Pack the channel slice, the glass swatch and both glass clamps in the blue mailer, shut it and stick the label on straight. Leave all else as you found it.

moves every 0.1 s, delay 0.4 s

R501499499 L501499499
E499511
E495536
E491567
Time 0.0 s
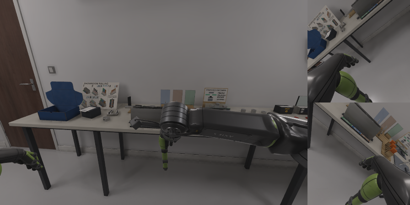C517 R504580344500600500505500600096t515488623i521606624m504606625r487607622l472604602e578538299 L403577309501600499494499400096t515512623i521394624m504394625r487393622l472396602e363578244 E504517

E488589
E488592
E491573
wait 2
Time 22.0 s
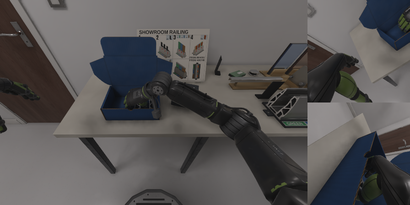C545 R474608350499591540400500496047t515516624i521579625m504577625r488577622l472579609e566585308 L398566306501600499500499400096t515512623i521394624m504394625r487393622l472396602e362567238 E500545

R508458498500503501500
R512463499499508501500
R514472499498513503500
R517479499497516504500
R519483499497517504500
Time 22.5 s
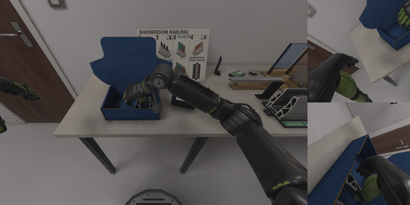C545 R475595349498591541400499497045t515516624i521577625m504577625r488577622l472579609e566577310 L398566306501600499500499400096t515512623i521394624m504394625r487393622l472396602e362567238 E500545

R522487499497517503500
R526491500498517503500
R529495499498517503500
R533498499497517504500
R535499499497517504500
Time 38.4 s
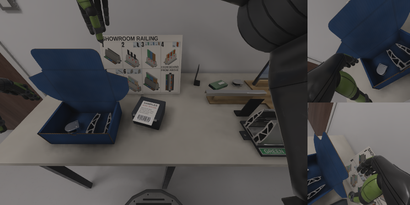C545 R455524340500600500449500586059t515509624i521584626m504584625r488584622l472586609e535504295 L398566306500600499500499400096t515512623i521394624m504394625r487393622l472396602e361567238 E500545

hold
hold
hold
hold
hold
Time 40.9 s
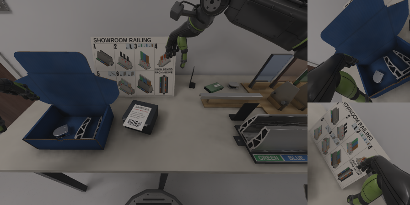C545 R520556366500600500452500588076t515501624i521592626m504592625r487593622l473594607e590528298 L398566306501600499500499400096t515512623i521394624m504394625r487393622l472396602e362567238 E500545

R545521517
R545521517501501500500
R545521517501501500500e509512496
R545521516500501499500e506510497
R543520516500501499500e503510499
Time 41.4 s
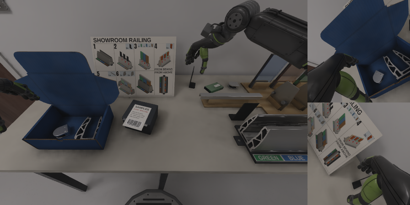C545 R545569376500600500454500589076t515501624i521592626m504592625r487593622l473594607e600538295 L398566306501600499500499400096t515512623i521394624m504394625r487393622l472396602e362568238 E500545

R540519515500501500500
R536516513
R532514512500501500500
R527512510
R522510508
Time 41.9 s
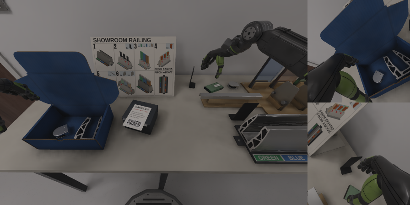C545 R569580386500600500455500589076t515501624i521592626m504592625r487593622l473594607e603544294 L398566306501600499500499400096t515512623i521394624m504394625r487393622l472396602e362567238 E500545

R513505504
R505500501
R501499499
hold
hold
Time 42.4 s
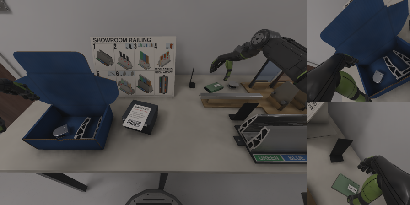C545 R582587391499600499456500590076t515501624i521592626m504592625r487593622l473594607e600548296 L398566306501600499500499400096t515512623i521394624m504394625r487393622l472396602e361567238 E500545

hold
R500499499
R499498499
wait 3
R501512499501501500500
R502525499
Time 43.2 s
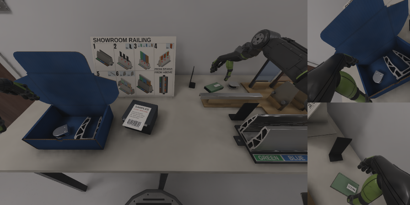C545 R582587391500600500456500590076t515501624i521592626m504592625r487593622l473594607e600548296 L398566306501600499500499400096t515512623i521394624m504394625r487393622l472396602e361567238 E500545

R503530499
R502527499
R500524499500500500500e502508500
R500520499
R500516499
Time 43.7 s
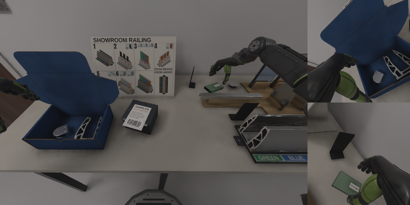C545 R582596391500600500457500590076t515501624i521592626m504592625r487593622l473594607e602553295 L398566306501600499500499400096t515512623i521394624m504394625r487393622l472396602e361567238 E500545

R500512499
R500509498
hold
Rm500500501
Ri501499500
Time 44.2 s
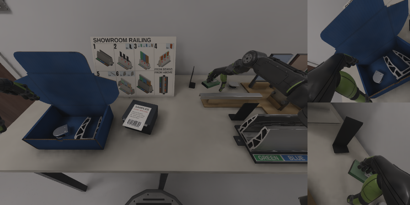C545 R582605392499600502457498590076t515501624i521592626m504592625r487593622l473594607e602557295 L398566306501600499500499400096t515512623i521394624m504394625r487393622l472396602e362568238 E500545

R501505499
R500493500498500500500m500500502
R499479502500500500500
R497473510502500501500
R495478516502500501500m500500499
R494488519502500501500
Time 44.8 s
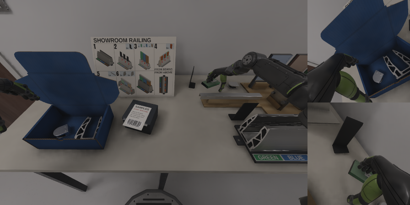C545 R582605392499600502457498590076t515501624i521592625m504593625r487593622l473594607e603556295 L398566306501600499500499400096t515512623i521394624m504394625r487393622l472396602e362568238 E500545

R495496518502500501500
R497508511
R499517503501500500500
R501519499
R502516498
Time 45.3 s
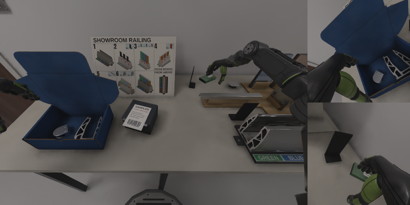C545 R580596399497600505457494590076t515501624i521592625m504592625r487593622l473594607e594554302 L398566306501600499500499400096t515512623i521394624m504394625r487393622l472396602e362567238 E500545

R501513499
R500510499
R500505499
hold
hold
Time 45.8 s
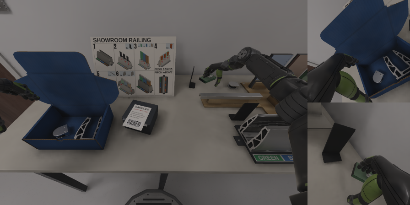C545 R579604401497600506457493590076t515501624i521592625m504592625r487593622l473594607e593559302 L398566306501600499500499400096t515512623i521394624m504394625r487393622l472396602e361568238 E500545

Rm501500501
R501501499t500502500r500497500l500497501
R500492499499500499500t500508501i500497501m500498501e500490500
R499480499500499497500t501517500i499492500m500495500l500498501e501485500
R497473502503497492500t501524499i499488500m500493500
R493476505505496487500t501518498i500489499m500493499
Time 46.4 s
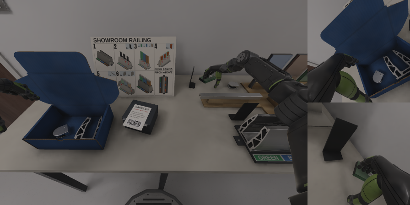C545 R579606401497600507457492590075t515501624i521592625m504592625r487593622l473594607e593559302 L398566306501600499500499400096t515512623i521394624m504394625r487393622l472396602e362568238 E500545

R489482509505495486500t499488500i500505500m500502500
R487487513505496488500m500504500
R488491513505497490500
R491492510504497492500t500493500
R495495505502498495500
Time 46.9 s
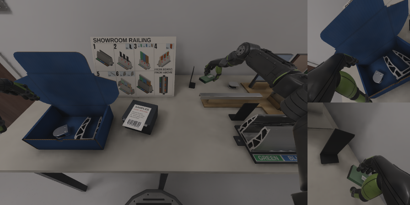C545 R578596403511599512452494588042t516525623i521579625m504585625r488590622l473591608e592552303 L398566306501600499500499400096t515512623i521394624m504394625r487393622l472396602e362568238 E500545

hold
hold
hold
hold
R501512500500501500500
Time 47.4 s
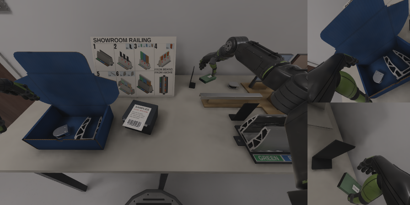C545 R573592409525595519447497585070t515504625i521589626m504589625r488590622l473591608e586550306 L398566306501600499500499400096t515512623i521394624m504394625r487393622l472396602e362568238 E500545

R502524502 L501499499
R502528502
R501524502
R500518502
R500513501
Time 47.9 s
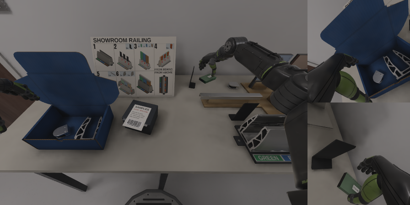C545 R573596409525595519448497585070t515504625i521589626m504589625r488590622l473591608e586553306 L398566306501600499500499400096t515512623i521394624m504394625r487393622l472396602e362568238 E500545

R500507500
hold
R501498499
hold
Rt500505500i500496500m500494500r500495500l500495501
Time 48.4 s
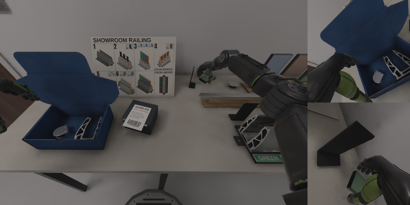C545 R573607410525595519448497585070t515504625i521589626m504589625r488590622l473591608e584558307 L398566306501600499500499400096t515512623i521394624m504394625r487393622l472396602e362568238 E500545

Rt500511500i500490500m500488500r500488500l500488501
Rt500511500i500490500m500488500l500488500
Rt500510500i500489500r500488500l500490499
Rt500501500i500499500m500499500r500496500l500498500
Rt501517497i500493499m500496499
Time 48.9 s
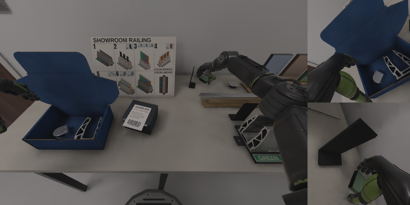C545 R573607410525595519448497585065t515507625i521587626m504586625r488587622l473588609e584558307 L398566306501600499500499400096t515512623i521394624m504394625r487393622l472396602e362568238 E500545

Rt503534492i500485497m500492498
Rt504541487i500480495m500489497
R500498498t503538488i500478495m500488497
R500494495t503540486i499473494m501483496r500496500l500496500
R501489491t502539487e514489493
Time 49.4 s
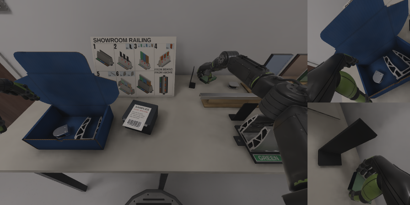C545 R574607410525595519448497585050t515515625i521580626m504580625r488576622l473578610e584558307 L398566306501600499500499400096t515512623i521394624m504394625r487393622l472396602e362568238 E500545

R501486486
R500487483m500485497
R500489482t502538488i499473494m500486497
R500489483t502536489i500474495
R500490484t501534490i500475495m501487497
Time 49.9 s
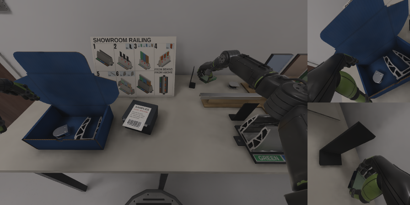C545 R574604408525595519448496585047t516518624i521581625m504578625r488573622l473575610e590554304 L398566306501600499500499400096t515512623i521394624m504394625r487393622l472396602e362568238 E500545

R500490486t501533490i500476495m501488497
R500494491t501532491i499477496
Rt501531492
Rt501530492i499478496m500489497
hold
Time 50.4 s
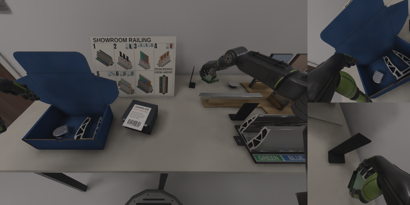C545 R573599399525595519448497585047t516517624i521581625m504578626r488572622l473574610e599550298 L398566306501600499500499400096t515512623i521394624m504394625r487393622l472396602e362567238 E500545

R500498497
R500498489
R501500480
R501503477
R500507479
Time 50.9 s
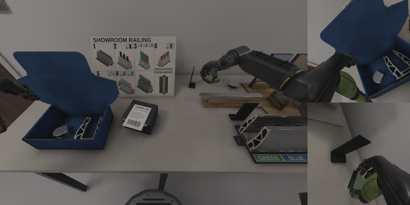C545 R573599398525595519448497585047t516517624i521581626m504578626r488572622l473574610e599550297 L398566306501600499500499400096t515512623i521394624m504394625r487393622l472396602e362567238 E500545

R500512486
R500515493
R500513497
R500510498t501532491i499477496m500488497
R501505499
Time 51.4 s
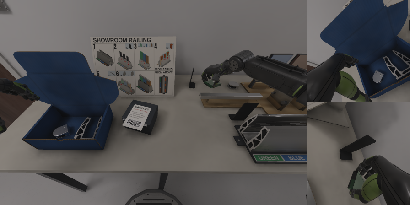C545 R573601388525595519448496585047t516517624i521581626m504578626r488572622l473574610e607551291 L398566306501600499500499400096t515512623i521394624m504394625r487393622l472396602e361567238 E500545

Rt501534490i499477495
hold
hold
R501499499500500500500
hold
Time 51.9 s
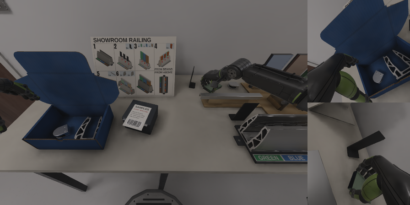C545 R573607388525595520448496585047t515517624i521580626m504578624r488572622l473574610e607553290 L398566306501600499500499400096t515512623i521394624m504394625r487393622l472396602e362567238 E500545

hold
R500499500
Rt500521496i499486498m501493499
Rt500504500i500498500m500499500
Rt500498500i500502500m500502500r500502500l500502500
Rt500497500i500504500m500504500r500504500l500504500
Rt500490499i500508499m500509500r500512500l500511500
Rt500482499i500515499m500519500r500519500l500517498
